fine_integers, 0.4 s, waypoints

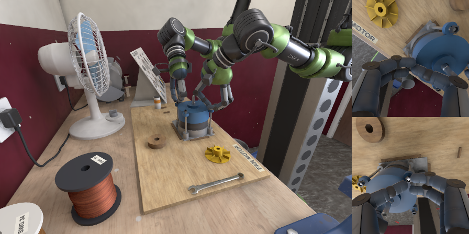R 542 39 111, 0 4 -100, -8 -100 -4, 2, tips 0 -13 128, 12 9 131, -12 5 130. L 468 135 110, 5 -7 -100, 60 -80 9, 0, tips 0 10 126, 12 0 128, -12 -9 130. Base. Camera 722 562 322, -27 -86 -44, -95 32 -3
54206,3913,11068,-30986,1171,-28,235,0,-1255,12787,1151,908,13059,-1151,471,12960,46843,13485,10973,29004,9641,359,0,0,957,12631,1151,-33,12787,-1152,-942,13021,0,0,0

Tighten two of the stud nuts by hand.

54362,3833,11261,-30419,-5365,87,0,0,-1066,12790,1152,547,12868,-1151,303,12874,46708,13598,11089,26301,15448,751,0,0,518,12443,1151,269,12699,-1151,-387,12753,4,-10,-3
